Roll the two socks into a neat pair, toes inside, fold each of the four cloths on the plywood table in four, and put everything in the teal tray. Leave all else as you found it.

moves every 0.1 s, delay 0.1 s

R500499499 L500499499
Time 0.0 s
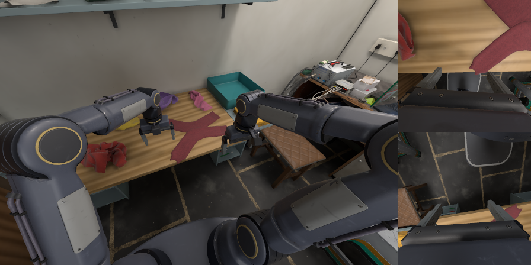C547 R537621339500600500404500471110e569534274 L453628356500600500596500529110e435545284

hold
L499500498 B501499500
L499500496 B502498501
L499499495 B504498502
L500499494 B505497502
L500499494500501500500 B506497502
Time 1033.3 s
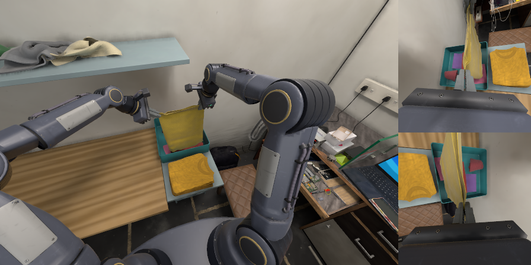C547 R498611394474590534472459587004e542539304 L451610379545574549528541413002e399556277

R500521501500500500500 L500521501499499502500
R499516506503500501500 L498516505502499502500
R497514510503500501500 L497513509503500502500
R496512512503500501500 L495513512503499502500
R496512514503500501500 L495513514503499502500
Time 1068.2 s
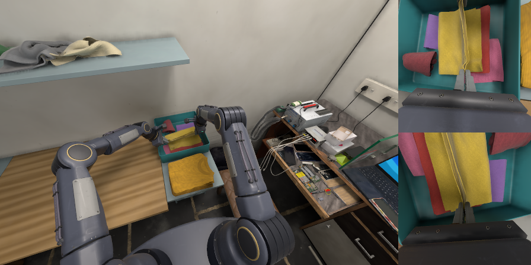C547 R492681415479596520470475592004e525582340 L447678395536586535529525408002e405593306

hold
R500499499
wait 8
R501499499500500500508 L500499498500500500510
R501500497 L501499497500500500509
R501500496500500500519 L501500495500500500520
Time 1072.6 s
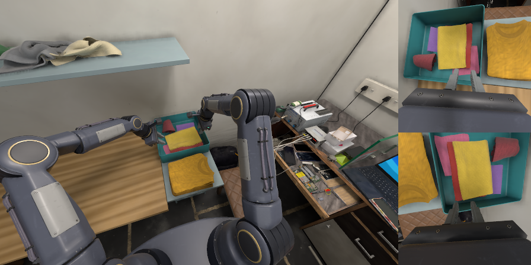C547 R500655398479596518470476592029e534555324 L448653376536587534529524407028e400568290

R517481465501500499516 L489482461499499503516
R516482467 L489483463498499503500
R517482468500500499506 L489483463498500503505
R517482467 L490483463499500503500
R516482466499500499505 L489483462499499504505
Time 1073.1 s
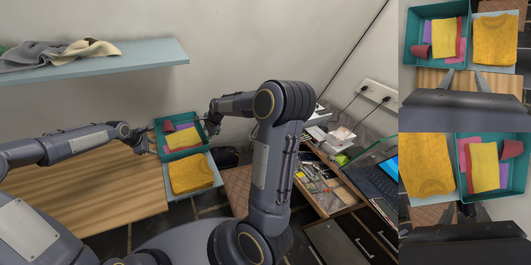C547 R509644379481596520470475592050e544540306 L441643355530590533529524408049e399551269

R517481466499501499500 L489483461499499504500
R517481466500501499506 L489483462498499503506
R517481466 L489483463498499503500
R516482469500500499500 L490484465499500503500
R510489481 L495490478499500502500
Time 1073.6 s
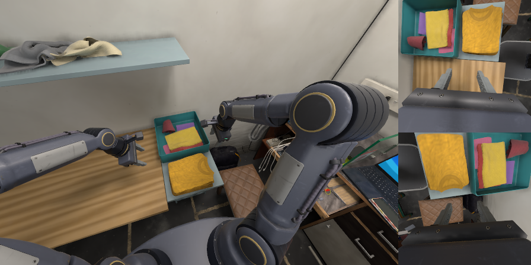C547 R518635362482596520471475592061e556534289 L435634335523592532530525408060e403541249

R504496492 L498497491
hold
hold
hold
hold
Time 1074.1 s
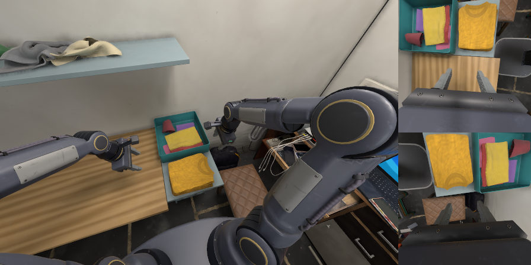C547 R520633359483597520471476592061e557533287 L434633331522592531529524407060e404540247

L500498499
R500499499
hold
hold
hold
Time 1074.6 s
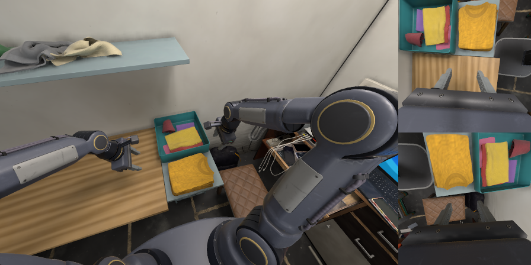C547 R520633359483597520470476592061e557533287 L434633331522592531529524407060e404540247

hold
hold
hold
hold
hold
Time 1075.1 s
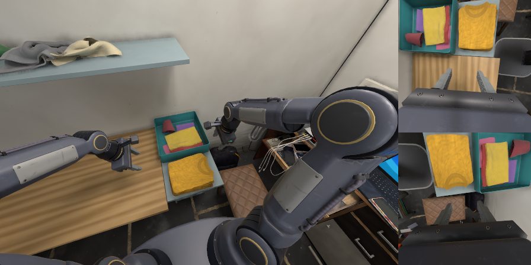C547 R520633359483597520470476592061e557533287 L434633331522592531529524407060e404540247

hold
hold
hold
hold
hold
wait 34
done
